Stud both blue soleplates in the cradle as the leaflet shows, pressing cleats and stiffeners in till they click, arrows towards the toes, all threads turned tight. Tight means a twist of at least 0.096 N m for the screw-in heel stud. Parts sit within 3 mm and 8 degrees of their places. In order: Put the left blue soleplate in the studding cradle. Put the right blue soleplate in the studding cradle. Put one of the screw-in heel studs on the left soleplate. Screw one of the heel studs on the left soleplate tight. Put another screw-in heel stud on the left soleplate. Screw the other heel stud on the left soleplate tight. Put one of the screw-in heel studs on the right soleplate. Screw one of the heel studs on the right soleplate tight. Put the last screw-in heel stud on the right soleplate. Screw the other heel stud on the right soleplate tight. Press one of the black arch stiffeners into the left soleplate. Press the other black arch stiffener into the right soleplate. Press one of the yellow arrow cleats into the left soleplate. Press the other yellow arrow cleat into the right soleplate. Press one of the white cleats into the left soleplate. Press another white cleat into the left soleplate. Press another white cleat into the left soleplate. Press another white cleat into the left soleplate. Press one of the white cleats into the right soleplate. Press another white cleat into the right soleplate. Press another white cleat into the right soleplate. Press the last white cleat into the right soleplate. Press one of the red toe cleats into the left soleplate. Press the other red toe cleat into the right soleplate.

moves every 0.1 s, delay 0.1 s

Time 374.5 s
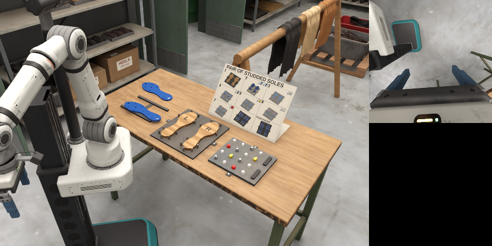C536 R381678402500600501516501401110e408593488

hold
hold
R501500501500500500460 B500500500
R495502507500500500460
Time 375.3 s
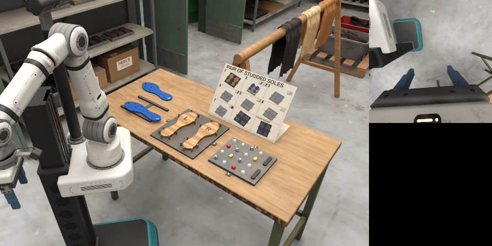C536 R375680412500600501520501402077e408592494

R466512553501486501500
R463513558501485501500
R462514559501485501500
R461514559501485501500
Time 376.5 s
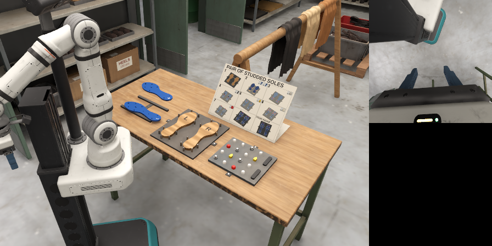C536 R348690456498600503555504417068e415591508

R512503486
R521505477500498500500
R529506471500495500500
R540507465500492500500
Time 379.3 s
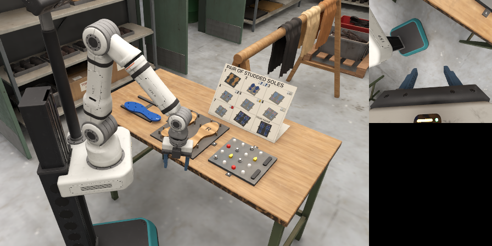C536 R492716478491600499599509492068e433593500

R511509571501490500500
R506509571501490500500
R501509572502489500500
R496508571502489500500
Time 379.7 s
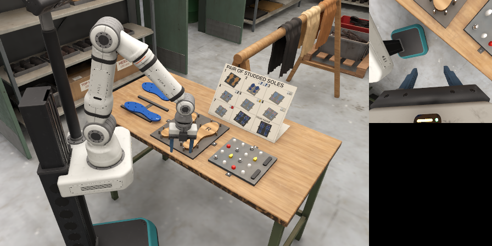C536 R496720507491600498599509506068e436594507

R491508571501490501500
R484508569501490501500
R478509568501489500500
R472509566502489500500
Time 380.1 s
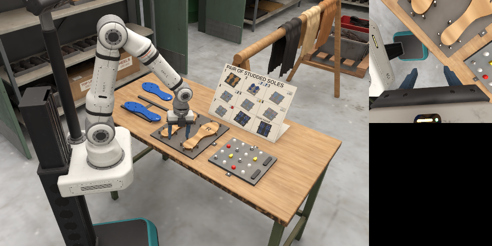C536 R491723534491599496597510521068e438595516

R468509565501490501500
R467509564501490501500
R467509564501490501500
R467508564501489501500
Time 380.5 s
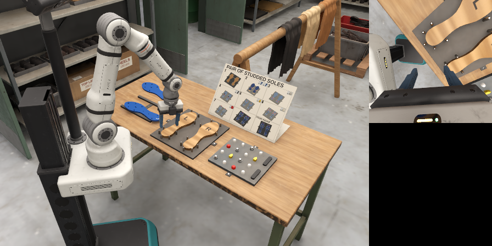C536 R480727557491599495594510533068e437596523

R468508564501489501500
R468509564501490501500
R467509564501490501500
R467509564501489501500
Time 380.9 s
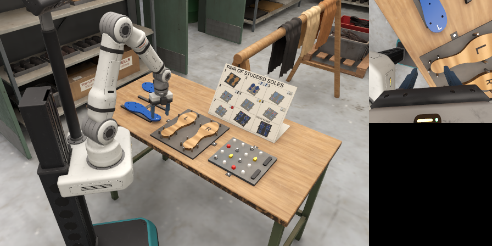C536 R466731585491599493587511548068e437600541

R467508564501489501500
R468508564501490501500
R468509563500490501500
R471511558500490501500
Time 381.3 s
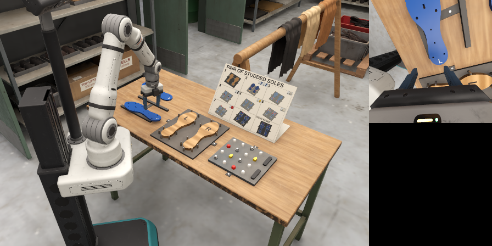C536 R454734611492599492579512560068e434607557

R475513550500490501500
R482518536501492501500
R489522523501494501500
R495519511
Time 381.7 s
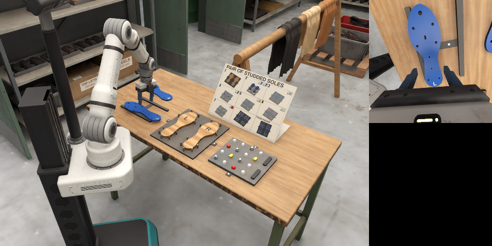C536 R446740625492599490572512568068e432614567

R499512504
R500505500
hold
hold
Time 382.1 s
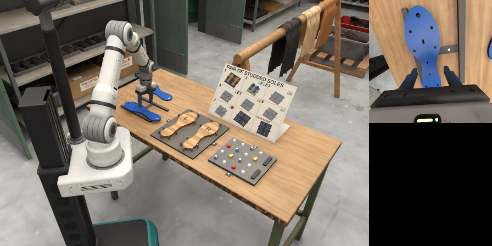C536 R446745627492599491571512569068e432617572

hold
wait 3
R499507497
R498514494499499500500
R498519493
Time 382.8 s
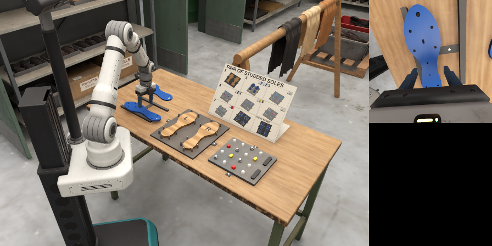C536 R445746626492599491571512569068e432618572

R499518495
R499515497
R499512498
R499508499
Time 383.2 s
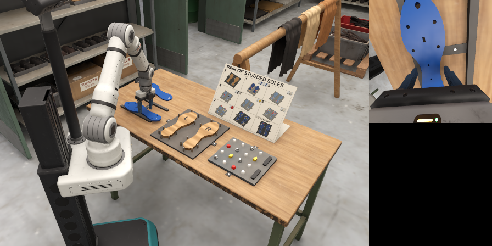C536 R445753625492599490570513570068e433621576

R499506499
R500503500
hold
hold
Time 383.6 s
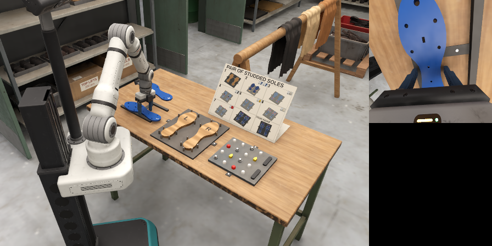C536 R445755624492599490570513570068e433622576

R500500500500500499460
R500500500500500499460
R499500500500500500460
R500499500500500500460
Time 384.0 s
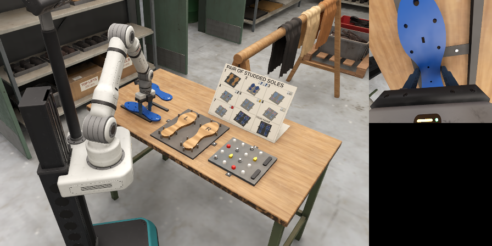C536 R444755625492599490570512570053e433622576

R500499500500500500490
R500499500500500500490
R500500500500500500490
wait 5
R500493499
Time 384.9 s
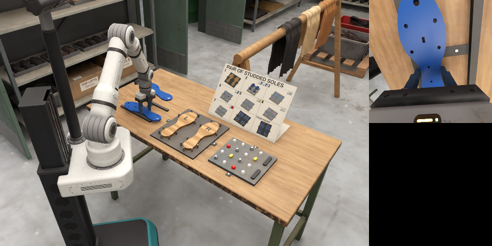C536 R445755625492599490570512570052e433622577

R500487499
R501478499
R503473498500502501500
R511469492500509500500
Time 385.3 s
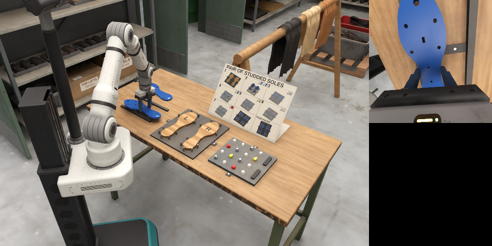C536 R445749624493599490570512570052e432619574

R520470486501518499500
R531478478502527499500
R539488473502533498500
R544495469501536498500
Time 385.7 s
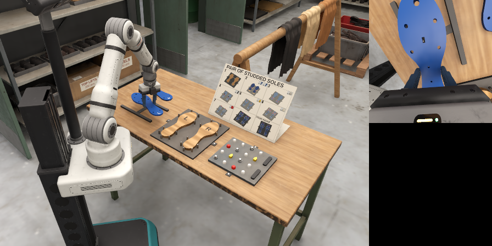C536 R456739616491600495590510542052e436611562

R544497468501536497500
R544498468501536497500
R544498468500536497500
R544498469500537497500
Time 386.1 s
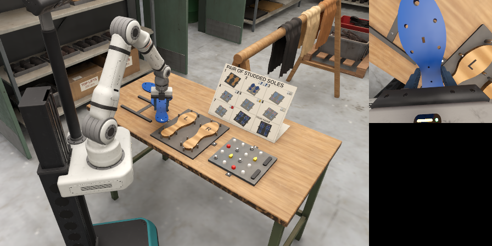C536 R474738603494600500600506493052e444608553

R542498470500537497500
R537501473499536497500
R532504478499535497500
R522510484499529497500
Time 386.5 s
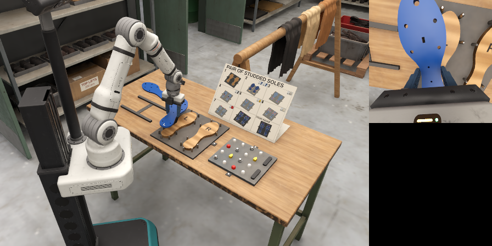C536 R489739592498600501583502445052e450607548

R514513490499520498500
R506512495499510499500
R503508499
R500504500
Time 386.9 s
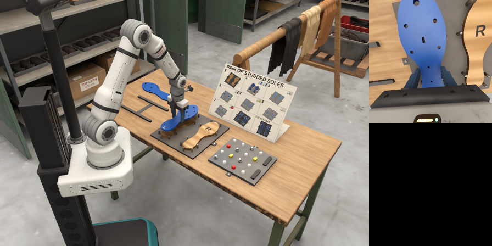C536 R492743589500600500571500430052e453610549

R500501500
hold
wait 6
R498503499500501500500
R497507498
